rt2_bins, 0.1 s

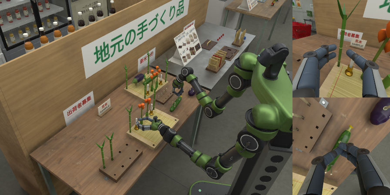R 430 -577 89, -10 -13 -99, -95 -27 13, 0, tips 0 -5 145, 12 2 145, -12 4 147. L 669 -144 152, 99 -11 -6, -11 -99 2, 24, tips 0 21 146, 12 -20 146, -12 -20 147. Base. Camera 465 1050 1372, 10 -76 -64, -99 -16 3

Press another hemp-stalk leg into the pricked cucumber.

0 127 129 125 128 128 128 255 128 128 128 128 128 128 128 128 128 128 128 128 128 128 128 205 128 128 128 128 128 128 128 128 128 128 128 128
